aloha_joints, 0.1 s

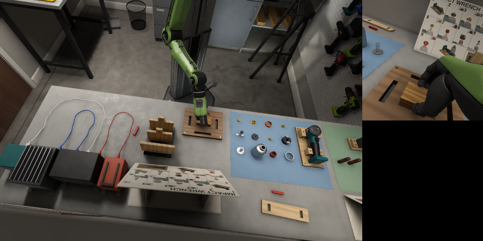R joints -3 18 89 -43 51, 509 -303 52, 27 18 -95, 79 -61 10, 38, tips 15 19 124, 24 69 125, 6 74 126, -9 33 67. Torso joints 926. Base. Camera 827 -716 940, -37 29 -88, 50 86 7
[-0.045, 0.319, 1.557, -0.758, 0.888, 0.40, 0.015, 0.019, 0.124, 0.024, 0.069, 0.125, 0.006, 0.074, 0.126, -0.009, 0.033, 0.067, 0.926, 0.000, 0.000, 0.000]

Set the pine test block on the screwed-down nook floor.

[-0.041, 0.316, 1.548, -0.758, 0.885, 0.43, 0.015, 0.017, 0.124, 0.024, 0.072, 0.125, 0.006, 0.076, 0.126, -0.009, 0.033, 0.068, 0.926, 0.000, 0.000, 0.000]
